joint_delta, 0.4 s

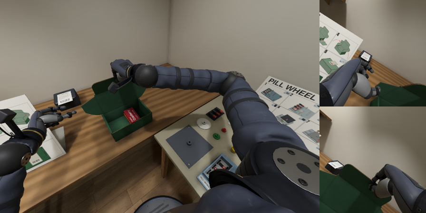R joints 81 44 -75 118 22 -62 69, 614 -82 274, 59 17 -79, 76 22 61, 0, tips 15 42 122, 16 53 126, 6 43 66, -10 40 59, -21 39 53. L joints 21 28 -16 126 18 -64 97, 580 144 210, 55 -75 -37, -81 -59 0, 29, tips 15 -16 124, 15 -77 126, 6 -44 74, -10 -40 66, -22 -39 60. Torso joints 619. Base. Head -28 45. Camera 120 -38 553, 62 -33 -71, -47 -88 0

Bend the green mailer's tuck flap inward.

R357531499560180538635501t505535479i510456470m500501497r500501499l500501499 L503499499496501500499499t500500500i500500500m499500500r501500500l500500500 T499 B500500500
